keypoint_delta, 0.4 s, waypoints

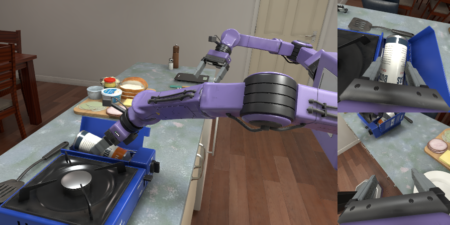R 172 313 1112, -49 72 -49, -73 -3 68, 94. L -183 430 732, -68 70 20, 28 0 96, 64. Camera 522, 2 39 92, 100 -5 0

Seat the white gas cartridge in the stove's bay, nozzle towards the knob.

R501500500 L482498505523523482530523501
